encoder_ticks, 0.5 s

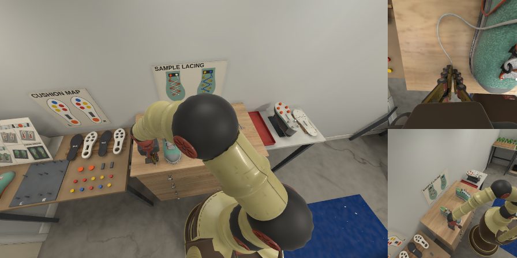R joints -42 5 39 96 0 40 37, 403 348 968, 0 0 -100, 10 -100 0, 2. Torso joints 250. Camera 44 190 1731, 57 -10 -82, -16 -99 1
1565,2107,2489,3139,2052,2501,2465,2,250

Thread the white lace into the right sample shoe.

1566,2092,2480,3145,2048,2514,2451,0,250
